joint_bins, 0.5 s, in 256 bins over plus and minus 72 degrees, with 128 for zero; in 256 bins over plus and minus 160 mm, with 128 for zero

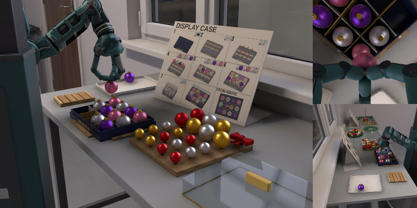R joints 63 0 123 -39 -105 -125, 154 -294 110, 0 0 -100, 71 70 0, 5, tips 0 -11 136, 10 6 136, -9 5 136. Torso joints 713. Base. Camera -1078 -404 449, 94 -3 -33, -4 -100 -3

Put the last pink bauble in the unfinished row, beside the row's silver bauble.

157 107 143 132 137 126 0 128 128 128 128 128 128 128 128 128 128 128 128 128
